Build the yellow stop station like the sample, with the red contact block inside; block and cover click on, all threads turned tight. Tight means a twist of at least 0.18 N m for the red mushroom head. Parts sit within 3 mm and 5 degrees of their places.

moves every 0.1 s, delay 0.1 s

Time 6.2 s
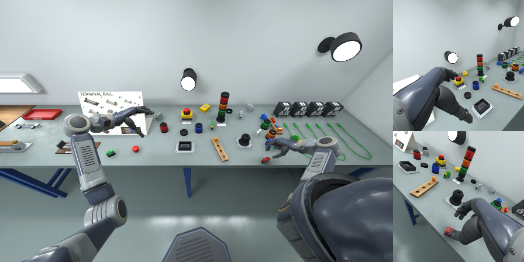C547 R601653346468595497466491594033t515522624i524571626m506571625r490540566l479539559e580622268 L439602355558579517476537410096t515512623i521394624m504394625r487393622l472396602e426618267

hold
hold
hold
R498508499500501500500
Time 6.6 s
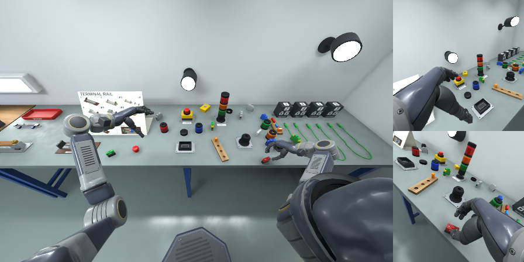C547 R602656346468595497467492594033t515522624i524571626m506571625r490540566l479539559e579622268 L440602355558579517476537410096t515512623i521394624m504394625r487393622l472396602e426618267

R498516499499502500500
R498519499499502500500
R499518499e499501497
R500515499
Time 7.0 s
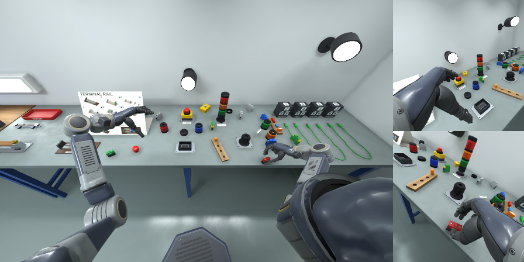C547 R601663346468595497470493595033t515522624i524571626m506571625r490540566l479539559e578623267 L440602355558579517476537410096t515512623i521394624m504394625r487393622l472396602e426618267

R500511499
R499505499
hold
hold
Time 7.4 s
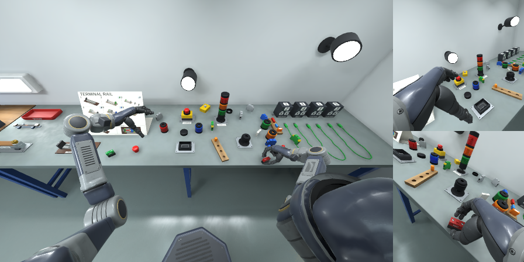C547 R601668346468595497470493595033t515522624i524571626m506571625r490540566l479539559e578623267 L440602355558579517476537410096t515512623i521394624m504394625r487393622l472396602e426618267

Rt500505500i500494500m500496500
Rt500506500i500493500m500495500
Ri500493500m500495500
Rt500505500i500493499m500495500
Rt500504500i500493500m500495500
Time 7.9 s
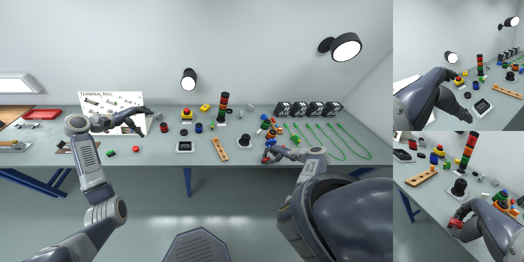C547 R601668346468595497470493595022t515528624i524564626m506567625r490540566l479539559e578623267 L440602355558579517476537410096t515512623i521394624m504394625r487393622l472396602e426618267

Rt500504500i500494500m500495500
Rt500504500i500495500m500495500
Rt500499500i500499499m500495500
Rt500499500m500495500
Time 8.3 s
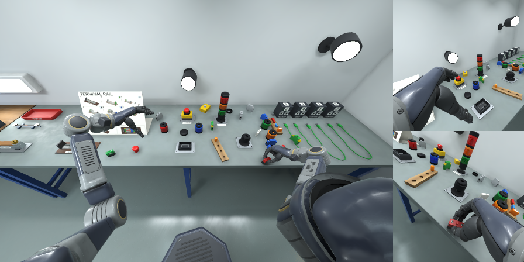C547 R601667346468595497470493595014t515531625i524558626m506561626r490540566l479539559e578623267 L440602355558579517476537410096t515512623i521394624m504394625r487393622l472396602e426618267

Rt500505499i499496499m500499499
Rt501512497i499493499m500498498r500500498l500500499
Rt501518495i498491498m500497497r500500497l500500497
Ri498491497m500494497
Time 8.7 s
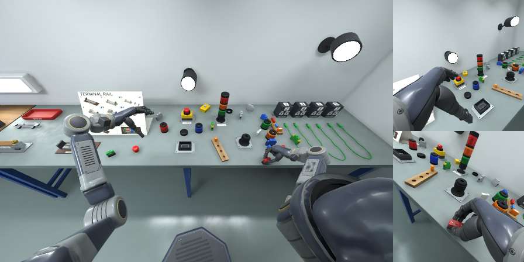C547 R601667346468595497470493595012t515531625i524557626m506560625r490540565l479539559e578623267 L440602355558579517476537410096t515512623i521394624m504394625r487393622l472396602e426618267

Rt502516495r500500497
Rr500500497l501501497
hold
Ri498490497r500500497
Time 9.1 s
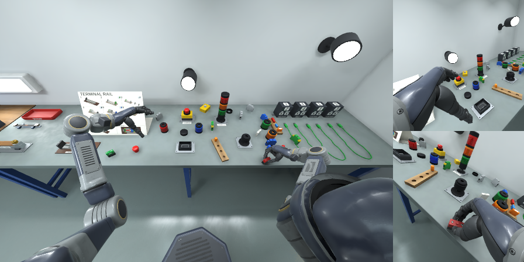C547 R601667346468595497470493595011t514532624i524557626m506560625r490540561l479540555e578623267 L440602355558579517476537410096t515512623i521394624m504394625r487393622l472396602e426618267

R500496499r500501497l500500498
R500482499
R499466499501501500500i498490496r500501497l500500498
R494454500500502500500
